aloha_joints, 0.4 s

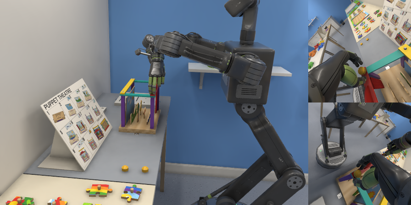R joints 99 53 -98 83 132 -93 -93, 440 -260 1028, 0 0 -100, -56 83 0, 37, tips 15 21 124, 24 73 125, 6 73 125, -10 40 66, -21 40 59. L joints 106 -3 -104 78 102 -116 169, 442 10 1030, 1 1 -100, 5 -100 -1, 38, tips 15 -20 124, 24 -73 125, 6 -73 125, -10 -40 66, -21 -39 60. Torso joints 430. Base. Camera 303 1310 1413, 10 -94 -32, -99 -11 2
[1.858, -0.052, -1.819, 1.362, 1.783, -2.022, 2.952, 0.39, 0.015, -0.020, 0.124, 0.024, -0.073, 0.125, 0.006, -0.073, 0.125, -0.010, -0.040, 0.066, -0.021, -0.039, 0.060, 1.737, 0.932, -1.702, 1.451, 2.311, -1.629, -1.630, 0.39, 0.015, 0.021, 0.124, 0.024, 0.073, 0.125, 0.006, 0.073, 0.125, -0.010, 0.040, 0.066, -0.021, 0.040, 0.059, 0.430, 0.000, 0.000, 0.000]

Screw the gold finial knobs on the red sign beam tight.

[1.855, -0.054, -1.821, 1.357, 1.780, -2.020, 2.949, 0.28, 0.016, -0.030, 0.123, 0.023, -0.068, 0.125, 0.007, -0.068, 0.124, -0.010, -0.040, 0.064, -0.021, -0.040, 0.058, 1.735, 0.930, -1.702, 1.439, 2.309, -1.635, -1.637, 0.24, 0.015, 0.026, 0.124, 0.023, 0.065, 0.126, 0.006, 0.067, 0.125, -0.010, 0.040, 0.066, -0.021, 0.040, 0.059, 0.430, 0.000, 0.000, 0.000]
